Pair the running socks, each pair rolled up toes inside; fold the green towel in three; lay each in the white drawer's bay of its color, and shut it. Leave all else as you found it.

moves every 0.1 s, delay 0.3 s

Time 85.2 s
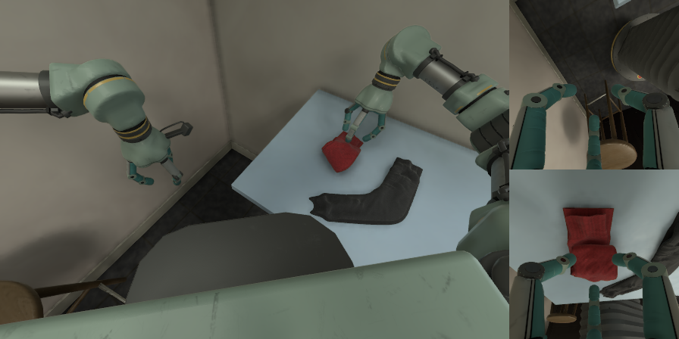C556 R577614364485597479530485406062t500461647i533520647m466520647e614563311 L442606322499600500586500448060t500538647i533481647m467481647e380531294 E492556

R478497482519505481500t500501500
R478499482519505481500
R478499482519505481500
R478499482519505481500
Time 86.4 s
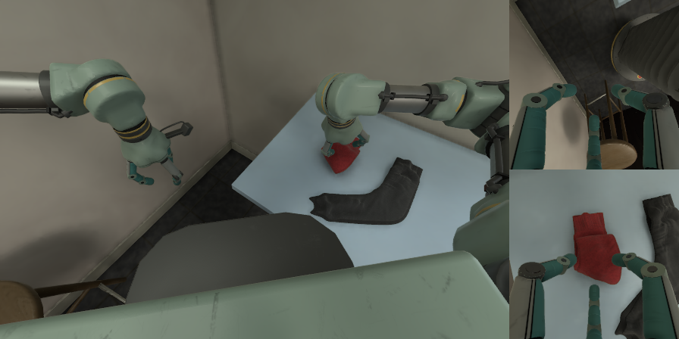C556 R563611352539587530519524405061t500462647i533520647m467520647e608555318 L442607322499600500586500448060t500538647i533481647m467481647e380531294 E492556

hold
R498504497501502498500
R496510495503505495500
R494518492505509492500
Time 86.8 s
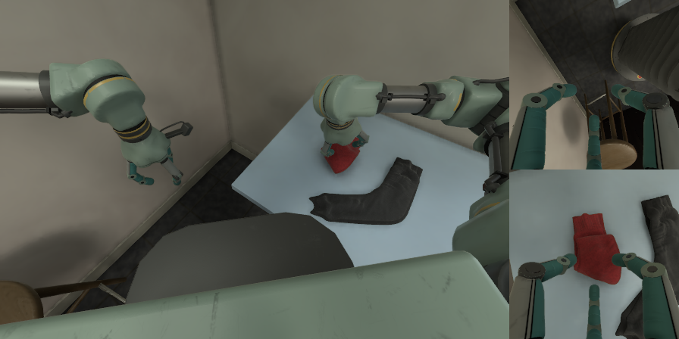C556 R562610352539587531519525405061t500462647i533520647m467520647e607554318 L442606322499600500586500448060t500538647i533481647m467481647e380531294 E492556

R492524491507512489500
R493528491508513488500
R495529493508513488500e457499524
R498526496506510491500
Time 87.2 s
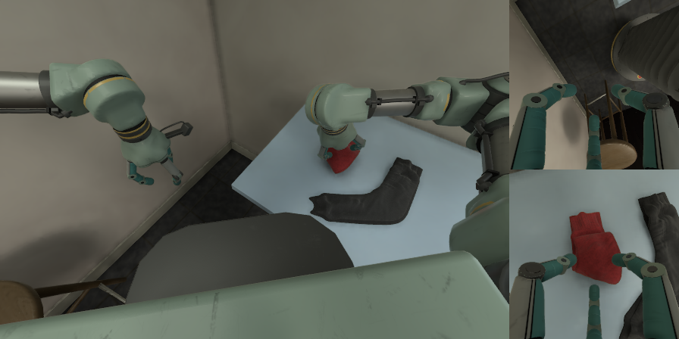C556 R561614351545584531515527405061t500462647i533520647m467520647e604554321 L442606322499600500586500448060t500538647i533481647m467481647e380531294 E492556

R500521498t500504500i496498500m504497500
R502514499t500505500i496497500
R503508499t500509500i493495500m508495500
R503505500t500505500i496497500m505497500
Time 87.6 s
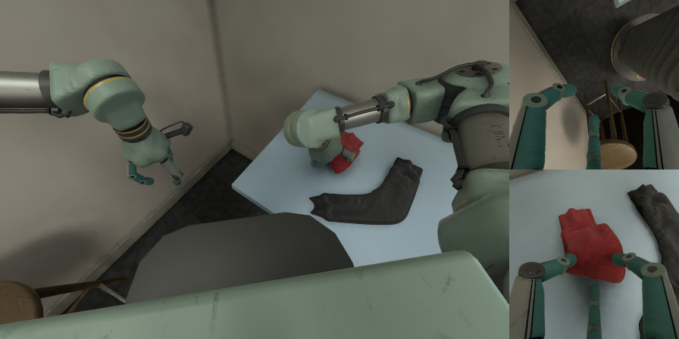C556 R561622349558575530507533406061t500462647i533520647m467520647e593553328 L442606322499600500586500448060t500538647i533481647m467481647e380531294 E492556

R503503500t500508500i493496500m507496500
R502503500
R502502500t500508500i492496500m508496500
R503502500t500509500i492495500m508495500
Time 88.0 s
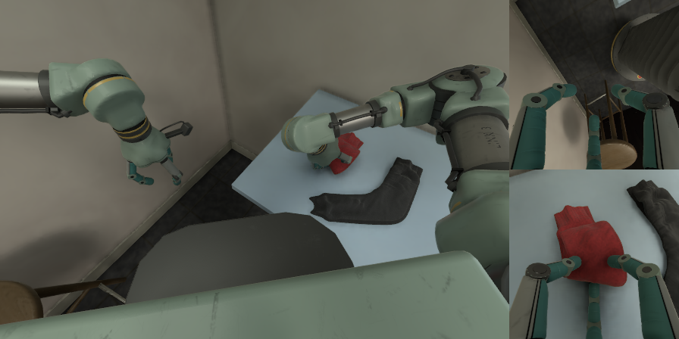C556 R561626349560575530506533406045t500470647i527515647m474515647e591556328 L442606322499600500586500448060t500538647i533481647m467481647e380531294 E492556

R503502501t500506498i493496497m507496497
R503502501t500511496i487492494m513492494
R503503500t500514494i483490491m517490491
R503503500t500512495
